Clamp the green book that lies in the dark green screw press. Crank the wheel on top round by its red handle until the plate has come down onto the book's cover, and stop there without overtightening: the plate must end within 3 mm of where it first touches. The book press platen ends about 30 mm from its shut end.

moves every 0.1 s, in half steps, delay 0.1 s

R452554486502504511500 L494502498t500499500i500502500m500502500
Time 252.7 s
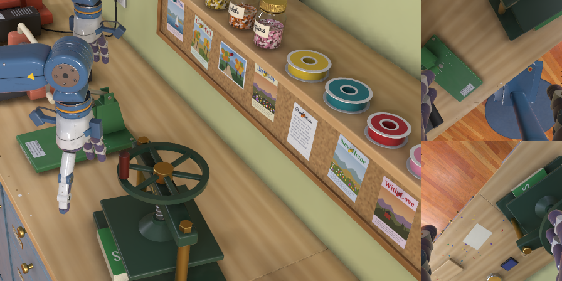C536 R461693482504600500524499597126t500425646i512574647m488574647e374655477 L450697581500600500477500403126t500575645i512426647m488426647e364631594

Lt500501499i500505501m500505501
R452546486500502513500 Lt500487504i500516504m500520505
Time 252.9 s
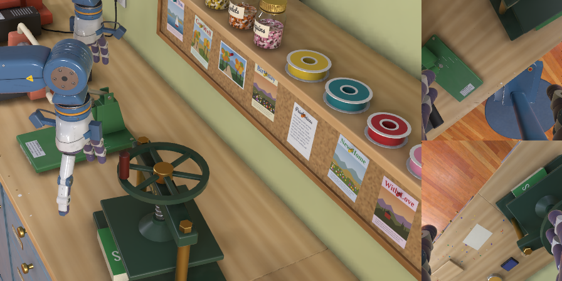C536 R460693482506600501524498597126t500425646i512574647m488574647e372653478 L450697581500600500477500403126t500575646i512427647m488427647e364631594

Lt500484505i500516503m500524505
Lt500485504i500514502m500524504
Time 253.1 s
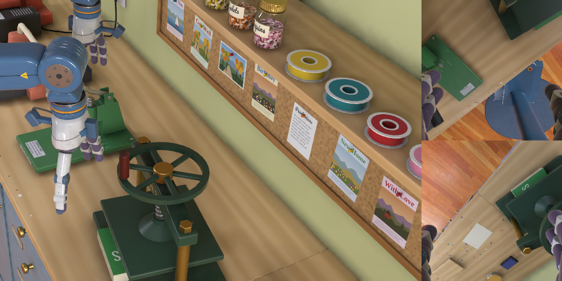C536 R460692482506600500523498597126t500425646i512574647m488574647e371652478 L449697581500600500477500403114t500569647i512436649m488438650e364631594

Lt500489502i500511501m500524502
Lt500492501i500510500m500524500
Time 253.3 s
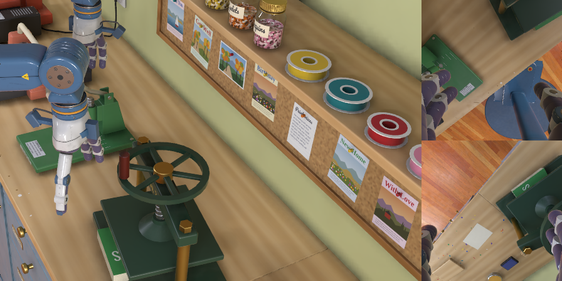C536 R460693481506600501523498597126t500425646i512574647m488574647e371652478 L450697581500600500477500403089t500558650i512446650m488456652e364631594

Lt500492500i500509499m500524498
L492498497t500492500i500507499m500524496
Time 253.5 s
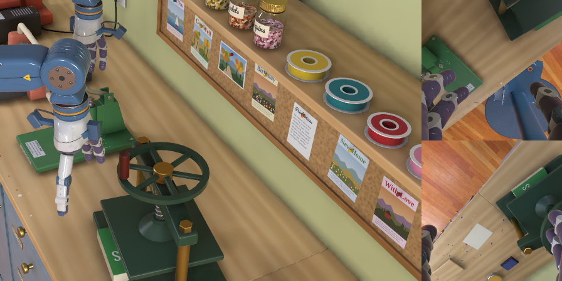C536 R460693481506600501523498597126t500425646i512574647m488574647e371652478 L450697581500600500477500403074t500553651i512452650m488471652e364631594

Lt500491499i500507498m500523494
Lt500489498i500507498m500522492
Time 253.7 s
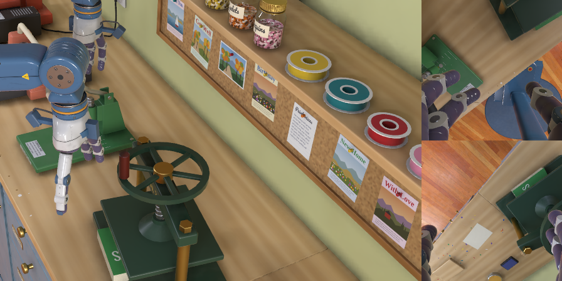C536 R460693481506600500523498597126t500425646i512574647m488574647e371652478 L450697581500600500477500403063t500549650i512455649m488482650e364631594

Lt500489497i500506498m500521491
Lt500489496m500520489
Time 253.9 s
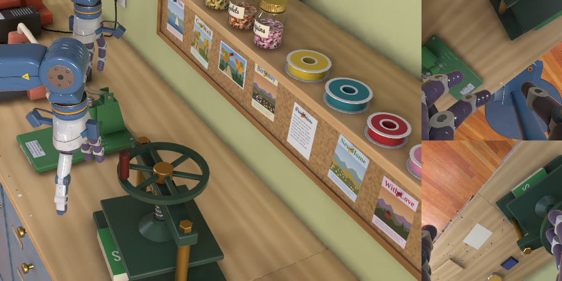C536 R460693481506600500523498597126t500425646i512574647m488574647e371652478 L450697581500600500477500403047t500542649i512460648m488496645e364631594

Lt500492497m500517488
Lm500512490
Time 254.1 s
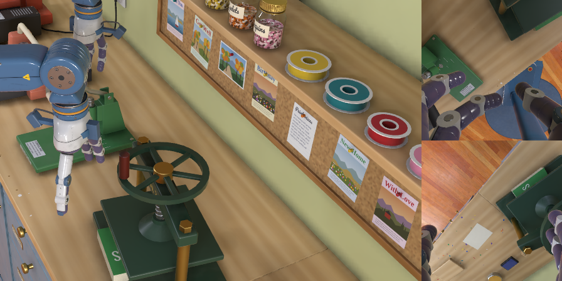C536 R460693481506600501523498597126t500425646i512574647m488574647e371652478 L450697581500600500477500403033t500535647i512462647m488508638e364631594

Lm500508491
L492498494m500505492
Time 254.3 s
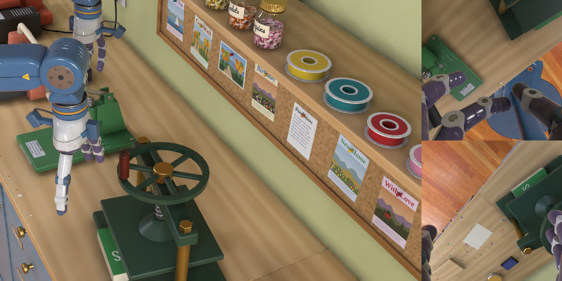C536 R460693481506600500523498597126t500425646i512574647m488574647e371652478 L450697581500600500477500403027t500533646i512462647m488515632e364631594

L490498493m500504493
Lm500503493
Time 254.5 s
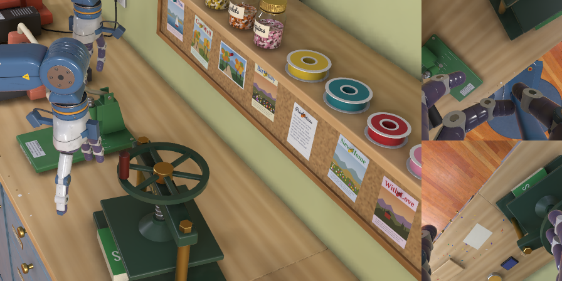C536 R460693481506600500523498597126t500425646i512574647m488574647e371652478 L450697581500600500477500403025t500533646i512462647m488518627e364631594

Lm500503493
Lm500502493
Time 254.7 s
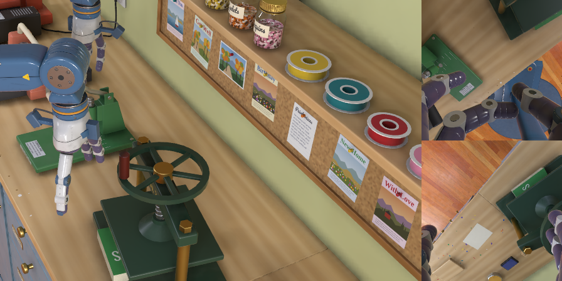C536 R460693481506600501523498597126t500425646i512574647m488574647e371652478 L449697581500600500477500403024t500533646i512462647m488520623e363631594

Lm500502493
L500502490496504499500m500501493
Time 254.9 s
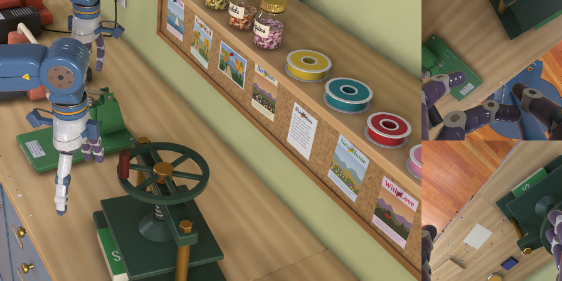C536 R460693481506600500523498597126t500425646i512574647m488574647e371652478 L449697581500600500477500403023t500532646i512462647m488522617e363631594

L507504480490510497500m500501493
L516508469482518494500m500500493
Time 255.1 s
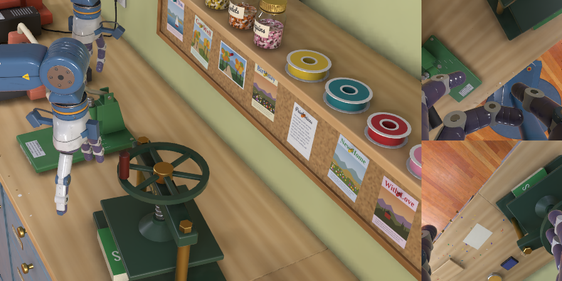C536 R460693481506600500523498597126t500425646i512574647m488574647e371652478 L450697580500600498475498403022t500532646i512462647m488522614e364631594

L523510457473526492500t500496498m500500493
L526512447466530489500t500495497m500500493
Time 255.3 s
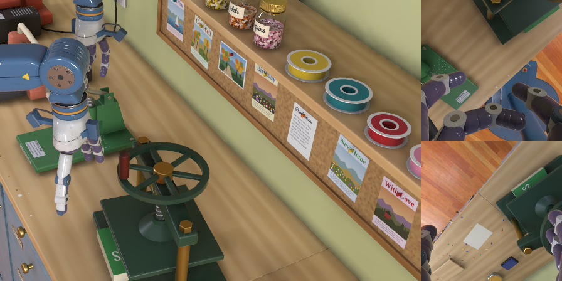C536 R460693481506600501523498597126t500425646i512574647m488574647e371652478 L452698576502600491468492405022t500532645i512462647m488523609e365631594

L529512439459534484500t500495497m500500493
L527510438457534480500t500496497m500499493
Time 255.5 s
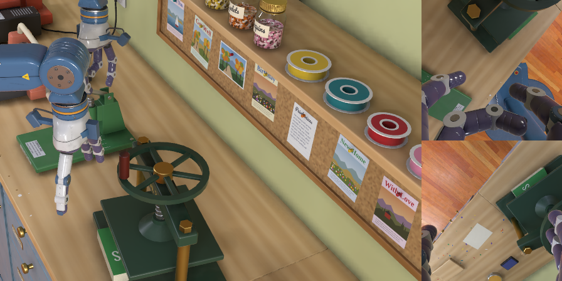C536 R460693481506600501523498597126t500425646i512574647m488574647e371652478 L456699571504598479458482411018t500528643i512462647m488523605e367632595

L526508437457534477500t500496497m500499494
L523508437457530475500
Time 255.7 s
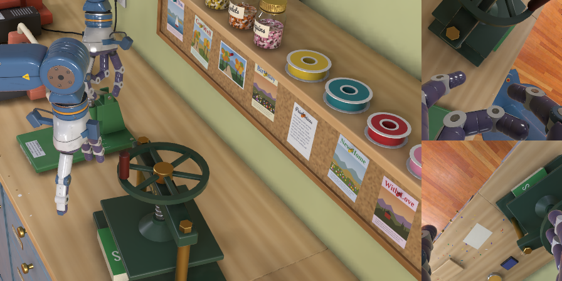C536 R460693481506600501523498597126t500425646i512574647m488574647e371652478 L459700564507593464446473421016t500526642i512462647m488522600e369634597

L522506439456528472500
L519506442459524471500
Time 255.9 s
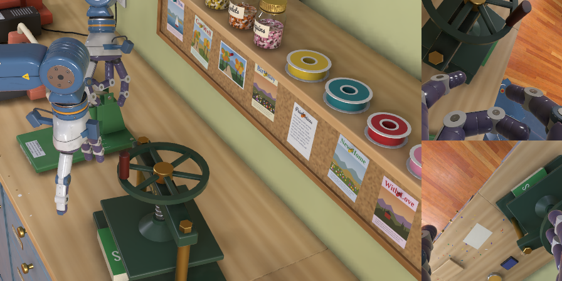C536 R460693481506600501523498597126t500425646i512574647m488574647e371652478 L462701558510586449435467432014t500524640i512462647m488522598e371635599

L515506444460520470500
L514506445461514468500
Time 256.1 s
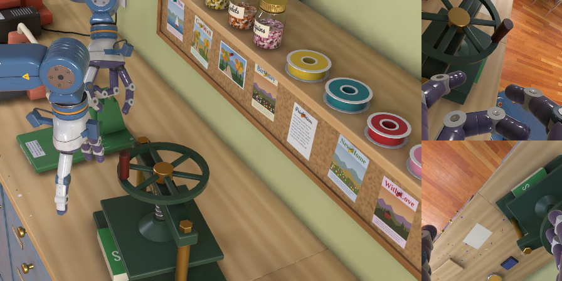C536 R460693481506600500523498597126t500425646i512574647m488574647e371652478 L465701552513577437426465442014t500524640i512462647m488522598e372636601

R458550489 L512504448463510469500
L511504453466508472500
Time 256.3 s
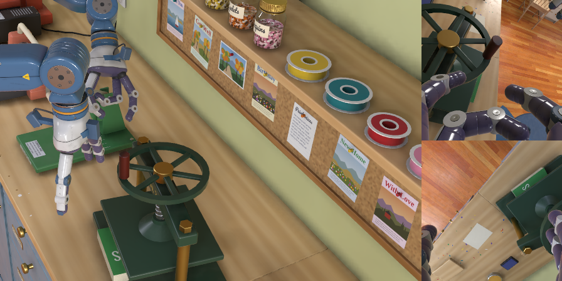C536 R460693481506600501523498597126t500425646i512574647m488574647e371652478 L467702546518566427420467450014t500524640i512462647m488522598e374638603

L510504454469504471500
L510504454472500471500
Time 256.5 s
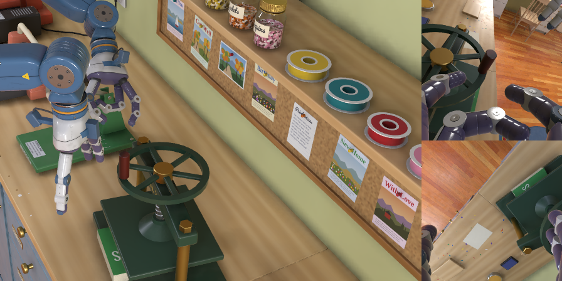C536 R460693481506600500523498597126t500425646i512574647m488574647e371652478 L469702540523553418415471457014t500524640i512462647m488522598e376639604

L509504459475498471500
L505504461476496472500
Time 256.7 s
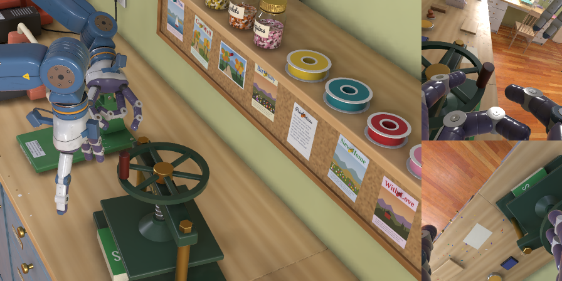C536 R460693481506600500523498597126t500425646i512574647m488574647e371652478 L470702537527545415413474458014t500524640i512462647m488522598e377640604

L503502462481494473500
L502500464485492473500
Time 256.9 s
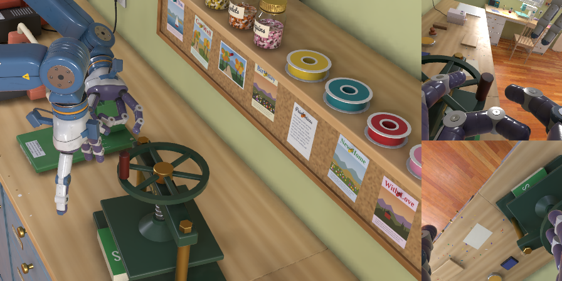C536 R460693481506600500523498597126t500425646i512574647m488574647e371652478 L471703533532536412411479459014t500524640i512462647m488522598e378640603

L502500464486490472500
L501500468491490473500
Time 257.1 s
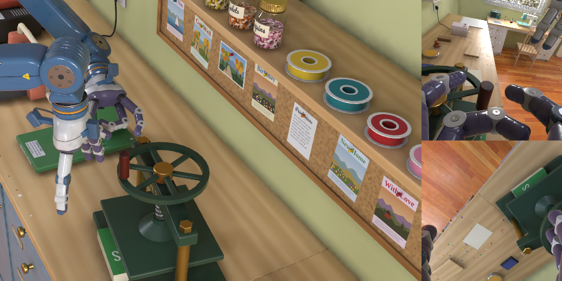C536 R460693482506600500523498597126t500425646i512574647m488574647e371652478 L472703530538528412411486457014t500524640i512462647m488522598e379640601

L501500476494488475500
L499500484496490482500
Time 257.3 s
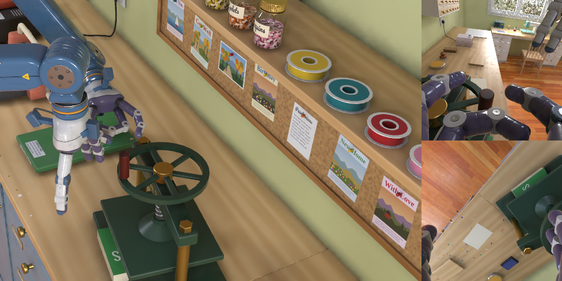C536 R460693481506600500523498597126t500425646i512574647m488574647e371652478 L473703527545521413412494453014t500524640i512462647m488522598e380639597

L498500489498492486500
L498500493499494492500
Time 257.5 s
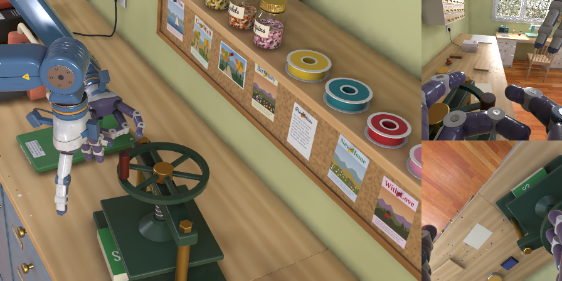C536 R460693481506600500523498597126t500425646i512574647m488574647e371652478 L474703527549518415413499450014t500524640i512462647m488522598e380639595

L495500494
hold
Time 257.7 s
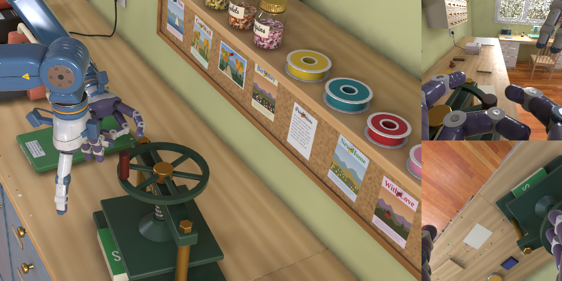C536 R460693481506600500523498597126t500425646i512574647m488574647e371652478 L474703526550517415414500449014t500524640i512462647m488522598e380639595

hold
hold
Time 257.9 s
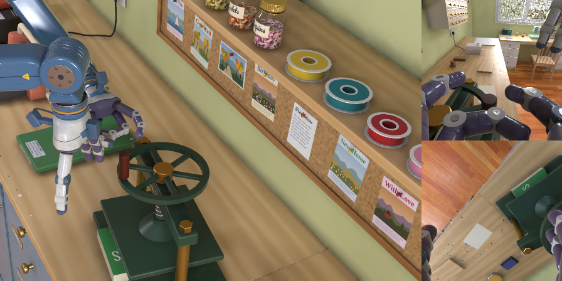C536 R460693481506600500523498597126t500425646i512574647m488574647e371652478 L474703526550517415414500449014t500524640i512462647m488522598e380639595

hold
L500510487
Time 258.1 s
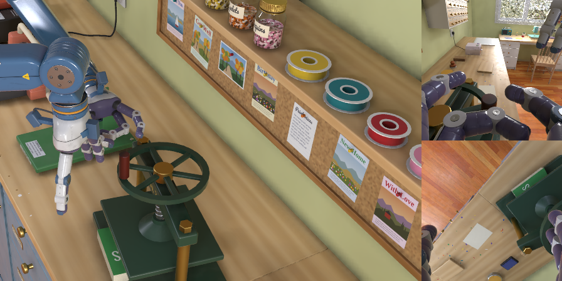C536 R460693481506600500523498597126t500425646i512574647m488574647e371652478 L474703526550517415414500449014t500524640i512462647m488522598e380639595

L503522480
L507534475
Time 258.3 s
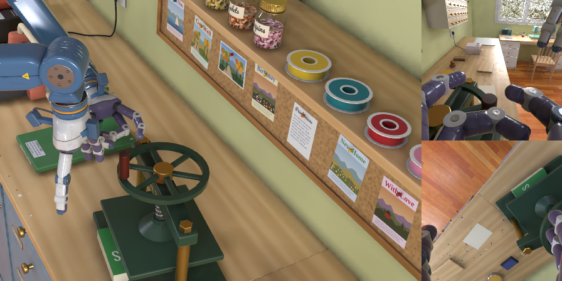C536 R460693482506600500523498597126t500425646i512574647m488574647e371652478 L474704526550517415414500449014t500524640i512462647m488522598e381639594

L508538473
L505538476
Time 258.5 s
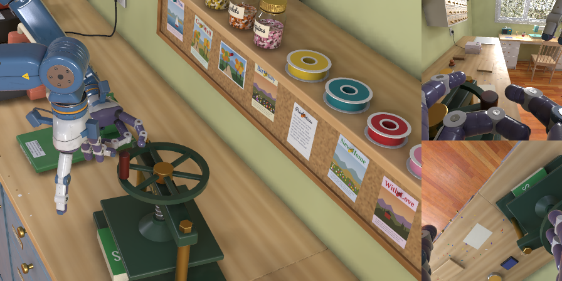C536 R460693481506600500523498597126t500425646i512574647m488574647e371652478 L476709523550518415414500449014t500524640i512462647m488522598e385641588

L502532481
L498524489
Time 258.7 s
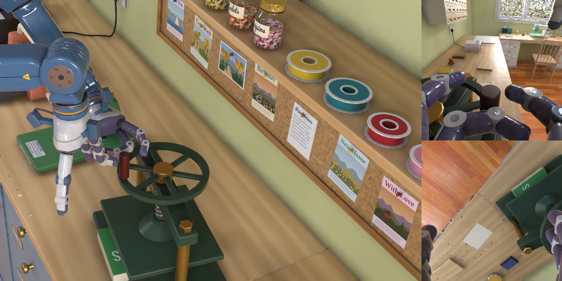C536 R460693481506600501523498597126t500425646i512574647m488574647e371652478 L477712521550518415414500449014t500524640i512462647m488522598e387642587

L496514492
L495506494
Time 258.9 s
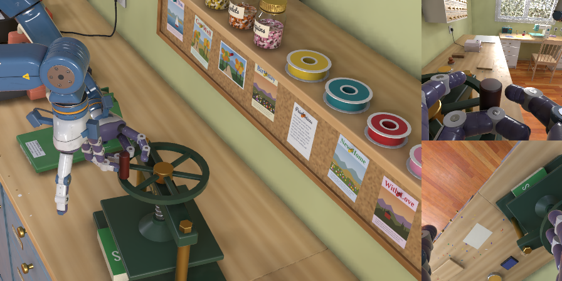C536 R460693481506600500523498597126t500425646i512574647m488574647e371652478 L477714521550517415414500449014t500524640i512462647m488522598e389644585

L495502494
hold
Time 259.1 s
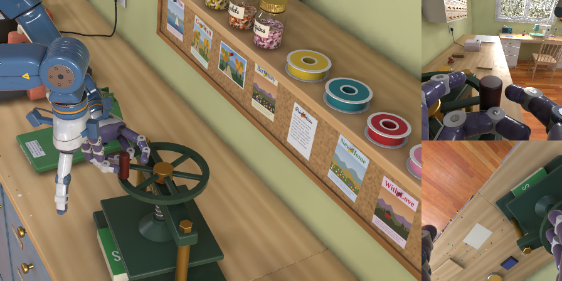C536 R460693481506600500523498597126t500425646i512574647m488574647e371652478 L477715521550517415414500449014t500524640i512462647m488522598e389644585

hold
Lt500509501i500508500
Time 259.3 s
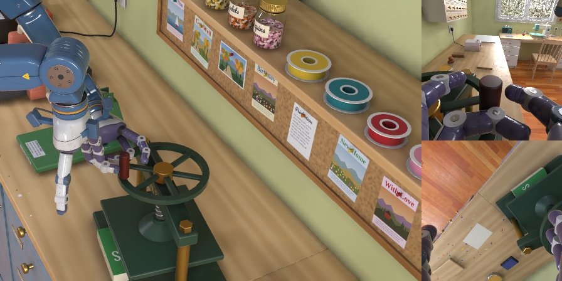C536 R460693481506600500523498597126t500425646i512574647m488574647e371652478 L477715521550517415414500449014t500524640i512462647m488522598e389644585

Lt500491500i500513502
Lt500485499i500514501
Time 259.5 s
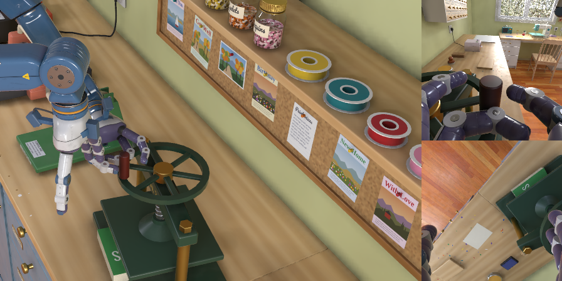C536 R460693481506600500523498597126t500425646i512574647m488574647e371652478 L477715521550517415414500449014t500526641i512468648m488522598e389644585

Li500514500
Li500516498
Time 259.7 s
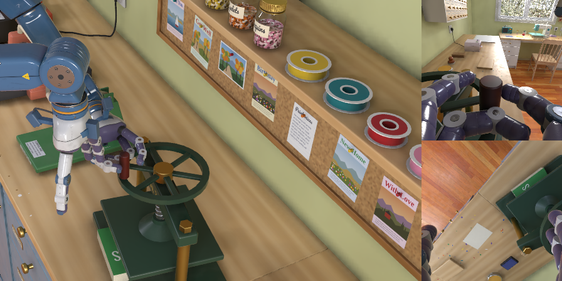C536 R460693481506600500523498597126t500425646i512574647m488574647e371652478 L477715521550517415414500449000t500514640i512476648m488522598e389644585

Lt500494498i500516498
Lt500492495i500513498
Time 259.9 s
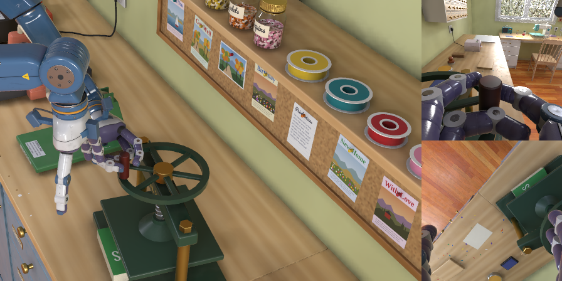C536 R460693481506600501523498597126t500425646i512574647m488574647e371652478 L477715521550517415414500449000t500512640i512484647m488522598e389644585

hold
Lt500493495
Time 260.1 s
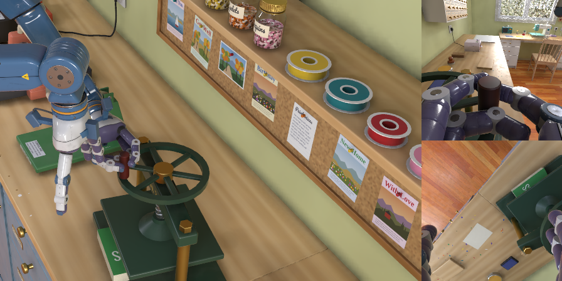C536 R460693481506600501523498597126t500425646i512574647m488574647e371652478 L477715520550518415414500449000t500511639i512492646m488522597e389644584

Lt500494495
Lt500494495i500502499
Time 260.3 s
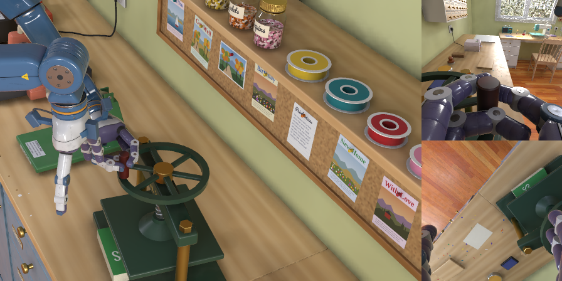C536 R460693481506600501523498597126t500425646i512574647m488574647e371652478 L477715520550518415414500449000t500510638i512493646m488522597e389644584

Lt500494494i500503498m500500501
L496498499t500493494i500503498m500499502
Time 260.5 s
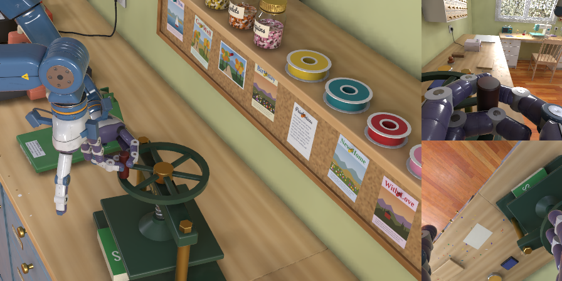C536 R460693481506600501523498597126t500425646i512574647m488574647e371652478 L477715520550518415414500449000t500510637i512494645m488522596e389644584

L491498516t500491494m500499504
L486498535t500490494
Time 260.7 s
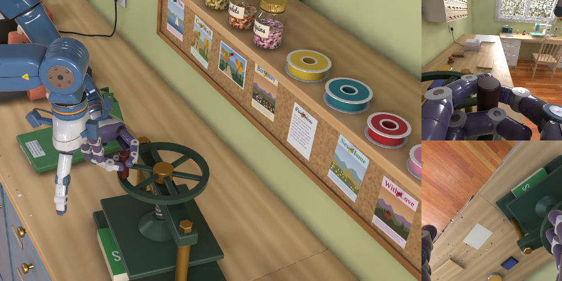C536 R460693481506600501523498597126t500425646i512574647m488574647e371652478 L477715521550518415414500449000t500510637i512494645m488522596e389644586

L488498559
L497498576
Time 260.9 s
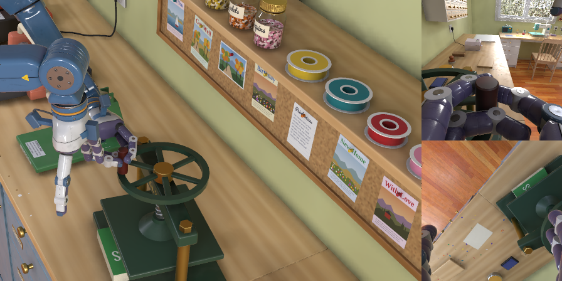C536 R460693481506600501523498597126t500425646i512574647m488574647e371652478 L475715525550518415414500449000t500508636i512494645m488522597e388644590

L516498588498500499500t500503505i500501500m500499500
L537500591t500504506i500503500m500499499
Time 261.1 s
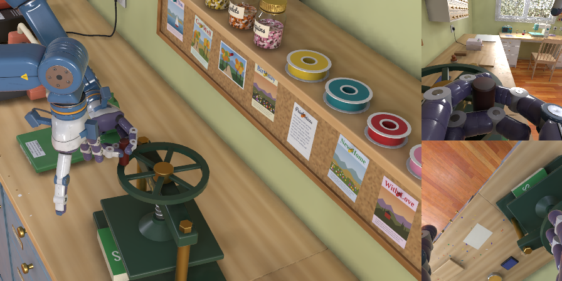C536 R460693481506600501523498597126t500425646i512574647m488574647e371652478 L475715533550517415414500449000t500507635i512492646m488522598e387646600

L558500582t500506506i500505499
L574500568t500501502i500506499
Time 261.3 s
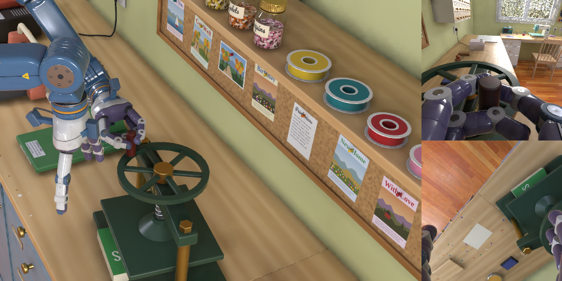C536 R460693482506600500523498597126t500425646i512574647m488574647e371652478 L480715542550517415414500450000t500513641i512493646m488521597e387650610

L586500545t500495496i500503499
L592500525t500495496i500499500m500500501
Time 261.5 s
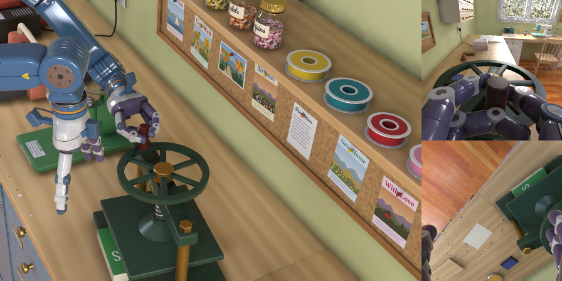C536 R460693481506600501523498597126t500425646i512574647m488574647e371652478 L489715549549517415413500450000t500516643i512497645m488521596e390654613

L597500498i500497500m500501503
L593500473t500492495m500501506
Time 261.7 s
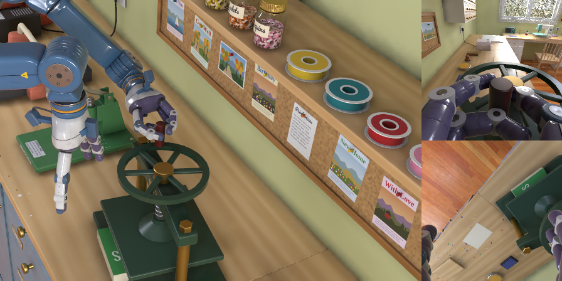C536 R460692482507600500523498597126t500425646i512574647m488574647e371652478 L499715551549517415413500450000t500517642i512496645m488521595e395658609

L578506441499498502500t500490495m500501507
L560514415499498504500t500486494m500501507
